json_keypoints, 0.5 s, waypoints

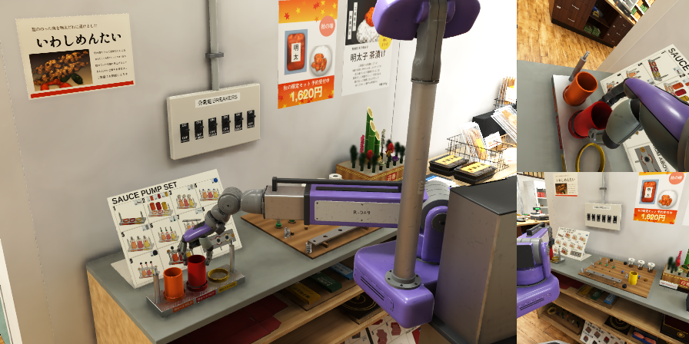R 393 597 112, 0 0 -100, 50 87 0, 48, tips 15 14 122, 24 76 123, 6 78 123, -8 28 65, -17 31 57. Base. Camera -939 933 925, 86 -35 -36, -38 -92 0
{"arm": {"points": [393.6, 596.8, 232.5, 376.4, 567.6, 112.5, 410.1, 626.6, 112.5], "thumb": [14.5, 14.0, 122.3], "index": [23.6, 76.5, 122.8], "middle": [6.0, 77.6, 123.0], "ring": [-7.8, 28.2, 64.9], "little": [-16.6, 31.1, 56.6]}, "base": [0.0, 0.0, 0.000]}

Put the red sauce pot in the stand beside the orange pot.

{"arm": {"points": [393.2, 596.9, 221.3, 379.6, 574.0, 101.2, 406.2, 620.4, 101.3], "thumb": [16.4, 42.9, 114.4], "index": [22.0, 60.4, 120.2], "middle": [5.3, 61.3, 118.1], "ring": [-8.0, 28.3, 63.3], "little": [-16.1, 31.1, 57.3]}, "base": [0.1, -0.1, 0.000]}
